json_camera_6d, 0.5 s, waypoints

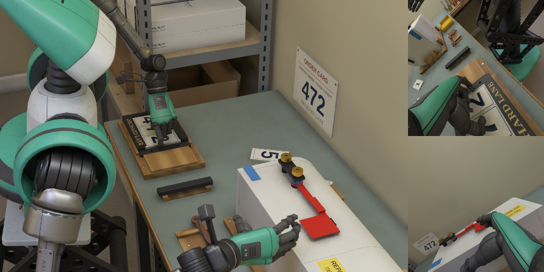R 125 173 1388, 20 -28 94, 98 1 -20, 96, tips 15 -12 123, 21 106 124, 4 106 125, -13 107 122, -28 104 102. L -143 1 2031, -6 72 69, -31 -67 68, 41, tips 15 -9 116, 15 -87 118, 6 -43 72, -10 -40 64, -21 -39 58. Base. Camera 1157, -1 -84 -55
{"right": {"position": [0.125, 0.173, 1.388], "rotation": [-0.051, -0.959, -0.280, 0.979, 0.007, -0.202], "gripper": 0.096, "thumb": [0.015, -0.012, 0.123], "index": [0.021, 0.106, 0.124], "middle": [0.004, 0.106, 0.125], "ring": [-0.013, 0.107, 0.122], "little": [-0.028, 0.104, 0.102]}, "left": {"position": [-0.143, 0.001, 2.031], "rotation": [-0.949, 0.169, -0.266, -0.308, -0.669, 0.676], "gripper": 0.041, "thumb": [0.015, -0.009, 0.116], "index": [0.015, -0.087, 0.118], "middle": [0.006, -0.043, 0.072], "ring": [-0.010, -0.040, 0.064], "little": [-0.021, -0.039, 0.058]}, "base": [0.000, 0.000, 0.000]}

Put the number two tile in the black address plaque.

{"right": {"position": [0.125, 0.173, 1.388], "rotation": [-0.051, -0.959, -0.279, 0.979, 0.007, -0.202], "gripper": 0.096, "thumb": [0.015, -0.012, 0.123], "index": [0.021, 0.106, 0.124], "middle": [0.004, 0.106, 0.125], "ring": [-0.013, 0.107, 0.122], "little": [-0.028, 0.104, 0.102]}, "left": {"position": [-0.143, -0.009, 2.026], "rotation": [-0.950, 0.171, -0.261, -0.306, -0.667, 0.680], "gripper": 0.031, "thumb": [0.016, -0.020, 0.106], "index": [0.015, -0.085, 0.118], "middle": [0.006, -0.043, 0.074], "ring": [-0.010, -0.040, 0.066], "little": [-0.021, -0.039, 0.059]}, "base": [0.000, 0.000, 0.000]}
